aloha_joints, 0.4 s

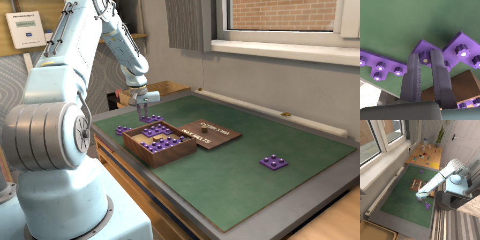R joints -56 53 -9 85 -2 50 -33, 441 455 53, 0 0 -100, 89 -46 0, 12. Torso joints 509. Base. Camera 13 -511 431, 49 79 -37, 83 -55 -8
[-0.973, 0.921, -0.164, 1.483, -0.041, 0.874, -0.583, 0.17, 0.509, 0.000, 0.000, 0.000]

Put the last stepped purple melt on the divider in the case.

[-0.932, 0.731, -0.193, 1.726, -0.018, 0.821, -0.547, 0.13, 0.509, 0.000, 0.000, 0.000]
